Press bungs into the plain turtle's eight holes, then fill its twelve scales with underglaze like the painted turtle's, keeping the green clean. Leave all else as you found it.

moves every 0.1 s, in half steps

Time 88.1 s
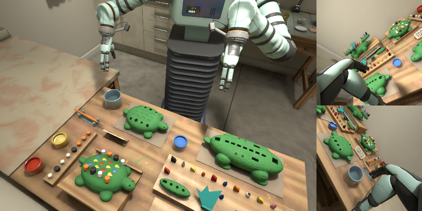C548 R450621418500600500482500402081t513490603i518589604m503590605e432602508 L558599367500600500518500598080t513510603i518411604m503410605e624595406

R503496501 L503496501
B500496503
L503498503 B500485512
B500471523
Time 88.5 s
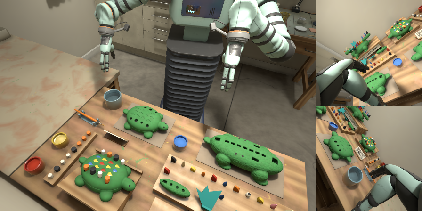C548 R450620416499600500484500401081t513490603i518589604m503590605e429602506 L559599368499600500516500599080t513510603i518411604m503410605e622595408

B500458533
B501449540
B501443544
B501442545
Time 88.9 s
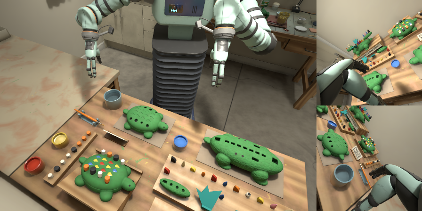C548 R436621407500600500497500400081t513490603i518589604m503590605e408602494 L550599373500600500503500600080t513510603i518411604m503410605e611594419

B501445544
B501451538
B501461530
B501474521
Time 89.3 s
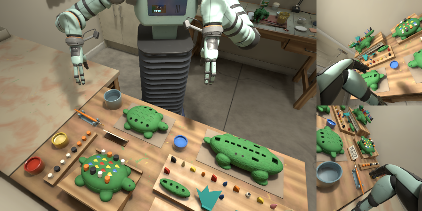C548 R427621396501600500507500400081t513490603i518589604m503590605e388601478 L544599375501600500492500600080t513510603i518411604m503410605e599595429

B500488510
hold
hold
hold
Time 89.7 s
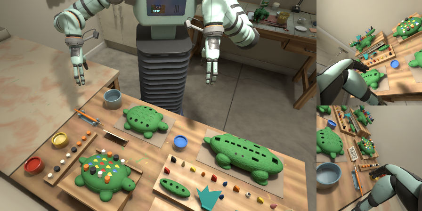C548 R428620396500600500509500400081t513490603i518589604m503590605e385601476 L546599375500600500491500600080t513510603i518411604m503410605e598595430

hold
hold
L496496500
hold
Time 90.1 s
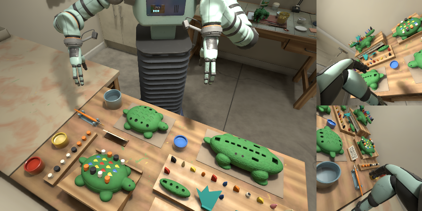C548 R426621395500600500508500400081t513490603i518589604m503590605e385602476 L544599375500600500491500600080t513510603i518411604m503410605e597595430

hold
hold
hold
R500496502 L498496502
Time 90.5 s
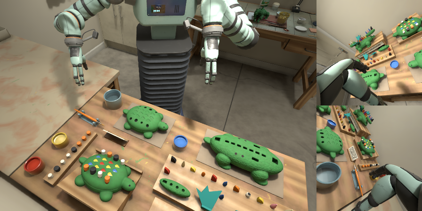C548 R427621396500600500508500400081t513490603i518589604m503590605e385602476 L545599375500600500491500600080t513510603i518411604m503410605e597595430

Re495502494 L498494502e499502492
Re493504491 Le503504488
R502494502e491506489 Le505504486
Re491504489 L504494502e505502484
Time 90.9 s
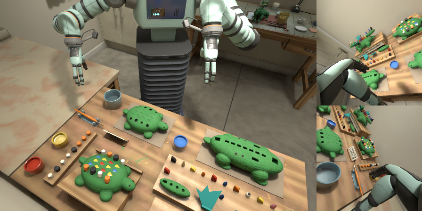C548 R427621395500600500508500400081t513490603i518589604m503590605e384602475 L545599375500600500491500600080t513510603i518411604m503410605e598595428

Re489504489 Le506502481
Re489504489 Le508500479
Re489506487 L500494504e508498477
Re489506487 Le510496477
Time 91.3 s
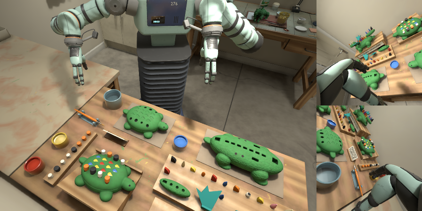C548 R427621396500600500508500400081t513490603i518589604m503590605e382604473 L544598375500600500491500600080t513510603i518411604m503410605e600595424

Re489506487 Le510494477
Re491506487 Le510494479
Re493508487 L502494504e510494481
Re493508487 Le508494481
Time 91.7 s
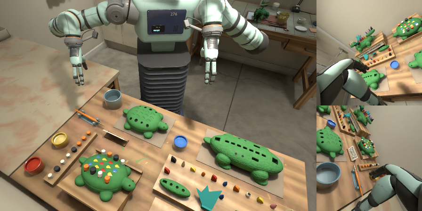C548 R427620395500600500508500400081t513490603i518589604m503590605e380605470 L545598375500600500491500600080t513510603i518411604m503410605e603594419

Re495510486 Le508496481
Re495512486 Le507496483
Re497514486 Le507496485
Re497516486 Le505498486
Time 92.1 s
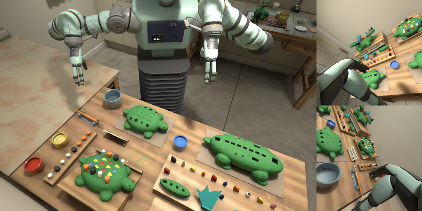C548 R427620395500600500508500400081t513490603i518589604m503590605e378608468 L545598375500600500491500600080t513510603i518411604m503410605e605592416

Re499518484 Le503502486
Re499518484 Le503502488
Re499518484 L502498502e501504488
R500498504e501520482 Le501506488
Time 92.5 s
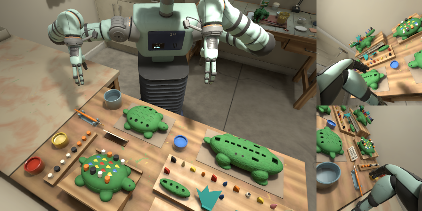C548 R427620396500600500508500400081t513490603i518589604m503590605e378612464 L545598375500600500491500600080t513510603i518411604m503410605e606592413

R502498502e501516484 Le499506490
R502498502e501508488
Re501504492 L502498504
R502500504
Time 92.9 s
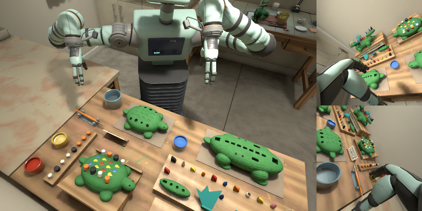C548 R427621395500600500508500400081t513490603i518589604m503590605e378615462 L545598375500600500491500600080t513510603i518411604m503410605e606592412

hold
hold
hold
hold
hold
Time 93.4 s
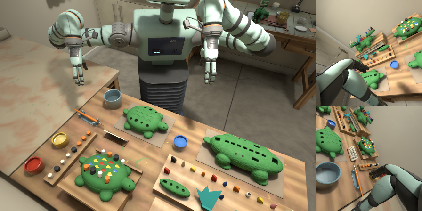C548 R427621395500600500508500400081t513490603i518589604m503590605e378615462 L545598375500600500491500600080t513510603i518411604m503410605e606592412

hold
E492488
E477465
E462441
E456433
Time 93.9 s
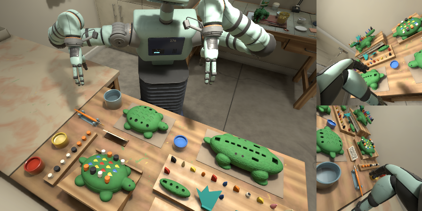C548 R427621395500600500508500400081t513490603i518589604m503590605e378615462 L545599375500600500491500600080t513510603i518411604m503410605e606592412

E465446
R501496504
hold
hold
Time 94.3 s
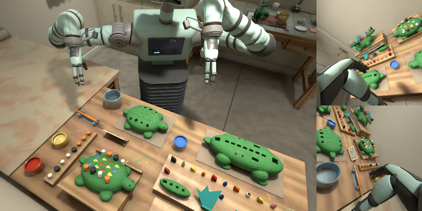C548 R427621396500600500508500400081t513490603i518589604m503590605e378616462 L545599375500600500491500600080t513510603i518411604m503410605e606592412

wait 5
Ri501500500
Rm501500500
Ri502500500m502500500
hold
hold
hold
hold
L503498503
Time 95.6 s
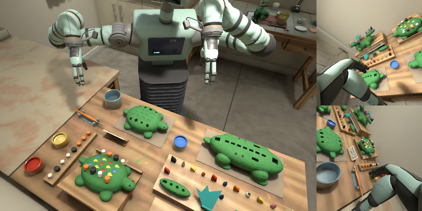C548 R427621395500600500508500400081t513490603i520589604m505590605e378616462 L545599375500600500491500600080t513510603i518411604m503410605e606592412

L513500509
L525502516e528494517
L547504526e553492535
L568508537e573496552
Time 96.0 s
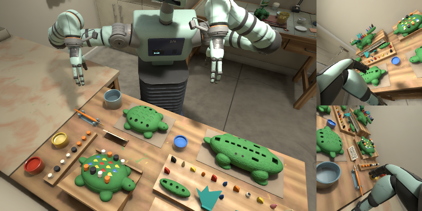C548 R427621395500600500508500400081t513490603i520589604m505590605e378616462 L552600379500600500492500600080t513510603i518411604m503410605e613591416

L583512545e581502567
L593514549e583518574
L595514550e576528579
L595516550
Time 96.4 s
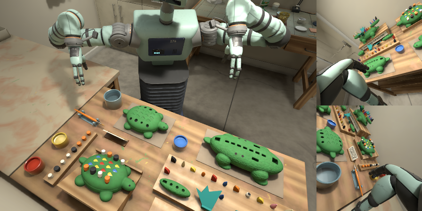C548 R427621396500600500508500400081t513490603i520589604m505590605e378616462 L572604390500600499492501600080t513510603i518411604m503410605e631593433

L597516550
L593514549e556518613
L573510540e537510596
L552506529e522498579
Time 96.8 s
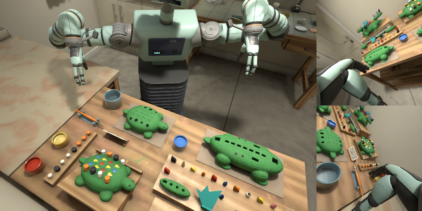C548 R427621396500600500508500400081t513490603i520589604m505590605e378616462 L590607399500600499492501600080t513510603i518411604m503410605e643597457

L544506523e512484580
L539506522
L542506526
L559510533
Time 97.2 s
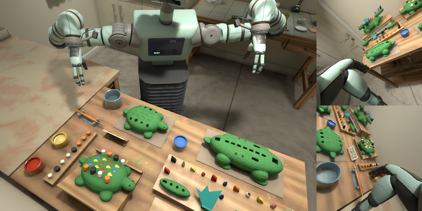C548 R427621396500600500508500400081t513490603i520589604m505590605e378616462 L599609404500600500492500600080t513510603i518411604m503410605e646601468

L565512534
L551508527
L528502519
R499498502 L509498510
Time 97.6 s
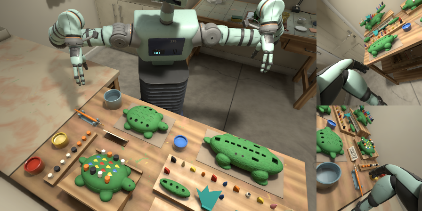C548 R427621396500600500508500400081t513490603i520589604m505590605e378616462 L609611409500600500492500600080t513510603i518411604m503410605e648614471

hold
L500498500
hold
hold
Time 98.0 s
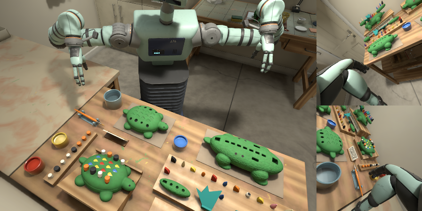C548 R427621395500600500508500400081t513490603i520589604m505590605e378616462 L609611408500600500492500600080t513510603i518411604m503410605e648614471

R502498501500498500500
R507502496501494498500
R514506492505490496500e502500485
R519508486507486496500e504500476
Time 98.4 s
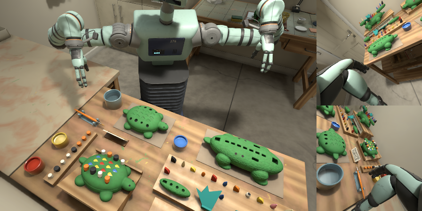C548 R430622394502600503514503401081t513490603i520589604m505590605e379616460 L609611409500600500491500600080t513510603i518411604m503410605e648614471

R526510482507480494500e506500471
R531512479508476492500e507500467
R535512476508474492500e508500462
R538514473508472492500e511498457
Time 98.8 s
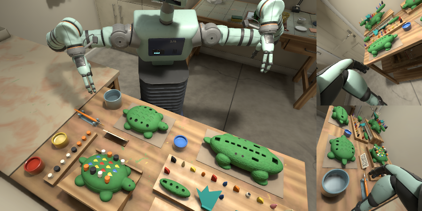C548 R437626388506599511533508406081t513490603i520589604m505590605e380615453 L609611408500600500491500600080t513510603i518411604m503410605e648614471

R541512470508470492500e511492457
R541512468506470492500e516490452
R540510464504470491500e516486454
R537508461502472491500e515482458
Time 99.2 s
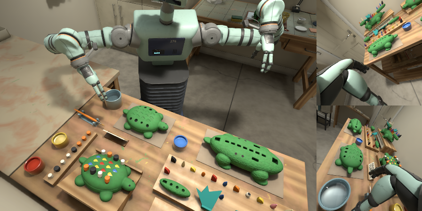C548 R446629381508598518554510417081t513490603i520589604m505590605e383612443 L609611408500600500491500600080t513510603i518411604m503410605e648614471

R530508460500476494500e518476460
R526506458498478494500e518472462
R519504455496480495500e518470466
R508504454495484495500e515470473
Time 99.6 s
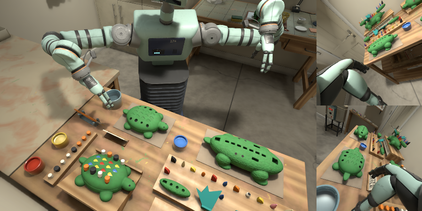C548 R451631370509598519567508427081t513490603i520589604m505590605e387606435 L609611408500600500491500600080t513510603i518411604m503410605e648614471

R499500452491488496500e513466480
R490498455487492499500e512468484 Le499498498
R482496457485496500500e514468490
R476494457485498500500e512472490
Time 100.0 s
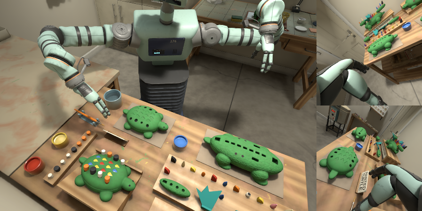C548 R448631359509599511572501430081t513490603i520589604m505590605e389598432 L609610408500600500492500600080t513510603i518411604m503410605e648614471

R470492461486500502500e510470497
R466492466487500504500e508476498
R464490468487502504500e506478500
R468492474488504503500e506478500
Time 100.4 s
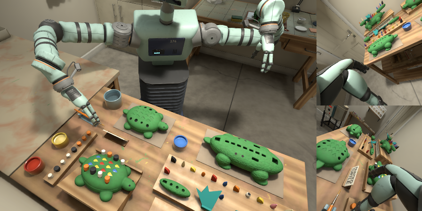C548 R441629351507600501571496430081t513490603i520589604m505590605e391592432 L609611408500600500491500600080t513510603i518411604m503410605e648614471

R472492481490504503500e506484498
R475492484492502502500e504492499
R481494491492502502500e502494499
R489494497
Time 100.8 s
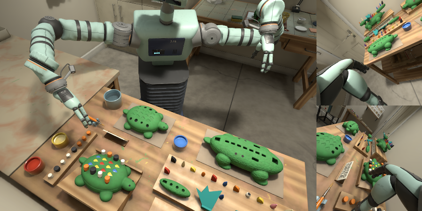C548 R436629347505600495570493429081t513490603i520589604m505590605e391589433 L609611408500600500491500600080t513510603i518411604m503410605e648614471

R496496501
hold
hold
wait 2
R499494504
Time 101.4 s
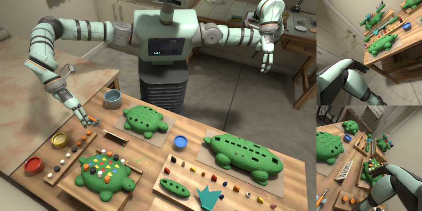C548 R436629347505600495570493429081t513490603i520589604m505590605e391589433 L609611408500600500492500600080t513510603i518411604m503410605e648614471

hold
hold
hold
R501506502t500504501i500492501m500495500
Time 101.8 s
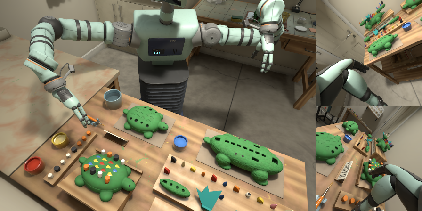C548 R436628347505600495570493429081t513490603i520589604m505590605e391589434 L609611408500600500492500600080t513510603i518411604m503410605e648614471

R501518504t500510501i500487501m500489500
R499536502t500511501i500486501m500488500
R499552502501500502500t500513500i500489500m500488500
R501560502t500511500i500489500m500488500
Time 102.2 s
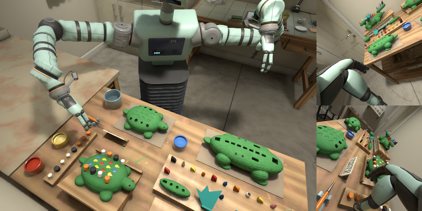C548 R436638348505600495570494429058t513503605i520572606m505575605e391591433 L609611408500600500492500600080t513510603i518411604m503410605e648614471

R499558502t500511500i500489500m500488500
R499542502t500512500i500489500m500488500
R501522502t500511500i500495500m500488500
R501508502t500510500i500494500m500495500
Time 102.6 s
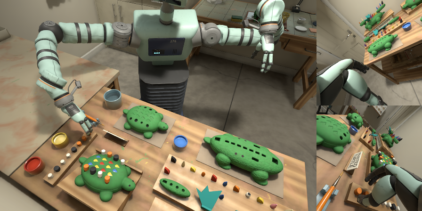C548 R435647348505600495570494429032t513516605i520561606m505561605e390594433 L609611408500600500492500600080t513510603i518411604m503410605e648614471

Rt500503500i500496500m500495500
Rt500503500
Rt500505499i500496499m500496499
R501498502t500502500i500497500m500498500
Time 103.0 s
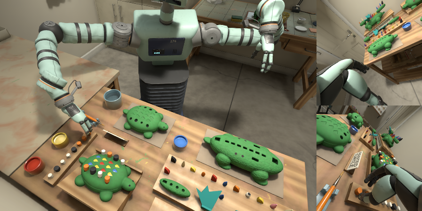C548 R435647348504600495570494429023t513521604i520556605m505557605e390594433 L609611408500600500492500600080t513510603i518411604m503410605e648614471

R501508504t500505500i500494500m500495500
R501520504
R502524501t500504500i500494500m500495500
R501522502t500505500i500494500m500495500
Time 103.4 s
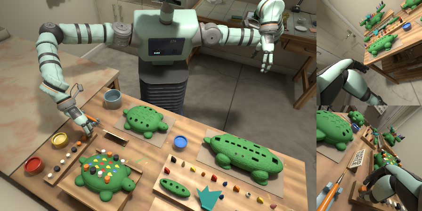C548 R436652348505600495570494429013t513525605i520550606m505552605e390595432 L609611408500600500492500600080t513510603i518411604m503410605e648614471

R501512502t500505500i500494500m500495500
Rt500505500i500494500m500495500
Rt500503499i500498499m500499499
R499496502t500508497i499496498m500497498
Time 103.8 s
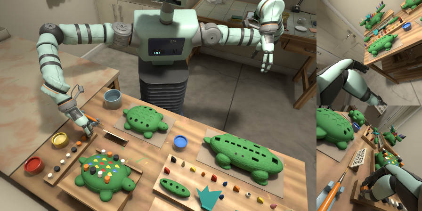C548 R436653348504600495570494429009t513527605i520547606m505550606e390595432 L609611408500600500491500600080t513510603i518411604m503410605e648614471

R499486502t501513495i498495497m500495497
R501470502t501514495i498494497m500494497
R507454502498502501500i499493498m499493497
R513446503500508500500
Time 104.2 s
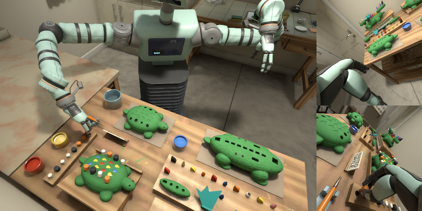C548 R437646348504600495569493428007t513529604i520546605m505550605e390594433 L609611408500600500492500600080t513510603i518411604m503410605e648614471

R526458505500516500500
R541476507500522500500e509484493
R554486508500528500500e513482486
R563488509500534500500
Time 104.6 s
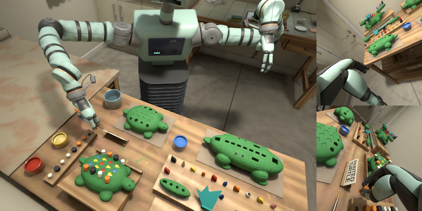C548 R447641349503600494554494416006t513529604i521545605m504550605e392590432 L609610408500600500491500600080t513510603i518411604m503410605e648614471

R567490510500536500500
R567490510499538498500
R567488508499538498500
R567488508499538498500
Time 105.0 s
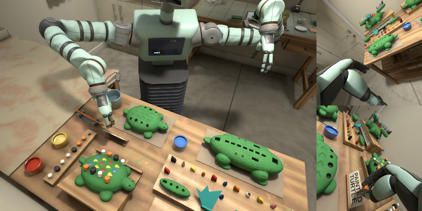C548 R462640350501600494528494404006t513529604i521545605m504550605e397587425 L609611408500600500491500600080t513510603i518411604m503410605e648614471

R567490508498538499500
R567490508498536501500e558474448
R567488508500536500500
R565488511499538498500
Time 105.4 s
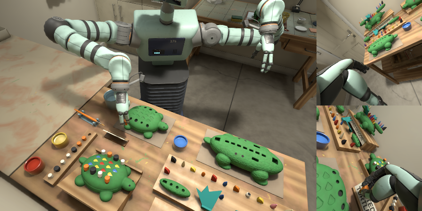C548 R477638352499600493500493400006t513529604i521545605m504550605e409582414 L609611408500600500491500600080t513510603i518411604m503410605e648614471

R567488510499538498500
R565490509500536500500
R558490509500534500500
R552490508499530498500
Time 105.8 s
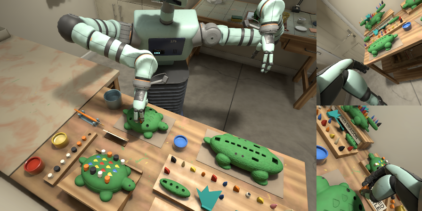C548 R491636353498600493474493404006t513529604i521545605m504550605e427576406 L609611408500600500491500600080t513510603i518411604m503410605e648614471

R537492506499522498500
R520494505500512500500
R507496502500506500500
hold
